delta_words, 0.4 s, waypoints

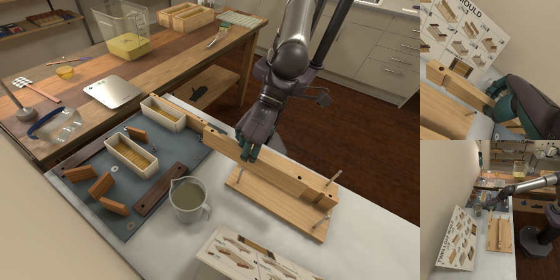R 135 423 322, -1 100 0, -56 -1 -83, 13, tips 15 33 124, 24 61 125, 6 61 125, -10 42 56, -22 42 51. Base. Camera 625, 4 76 65, 100 -5 0

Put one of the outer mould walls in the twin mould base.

R right 93 down 8 near 55 ccw 1 close 13t502517494i499492497m500491496r500500501l501500500
